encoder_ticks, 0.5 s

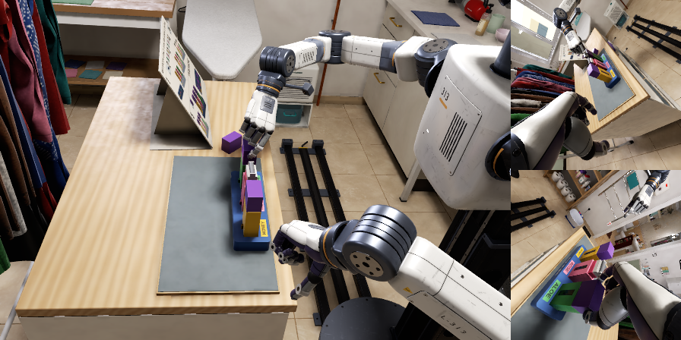R joints 63 57 -62 113 87 -58 -46, 522 -156 163, 37 0 -93, 1 100 1, 34, tips 14 13 124, 15 80 125, 6 45 63, -10 43 56, -22 42 51. L joints 51 74 -39 115 101 -67 -54, 493 288 227, 35 5 -93, -14 99 0, 36, tips 15 -12 124, 15 -82 125, 7 -43 74, -10 -40 66, -21 -39 60. Torso joints 739. Base. Camera 637 719 796, -12 -77 -62, -99 8 9
2769,2692,1337,3339,3040,1384,1525,34,14,13,124,15,80,125,6,45,63,-10,43,56,-22,42,51,2633,2887,1606,3354,3199,1284,1437,36,15,-12,124,15,-82,125,7,-43,74,-10,-40,66,-21,-39,60,739,0,0,2048

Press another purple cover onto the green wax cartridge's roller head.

2769,2693,1338,3341,3040,1384,1527,45,15,5,124,15,87,125,6,44,67,-10,42,58,-21,41,51,2633,2887,1606,3353,3199,1283,1437,36,15,-12,124,15,-82,125,7,-43,73,-10,-40,65,-21,-39,59,739,0,0,2048
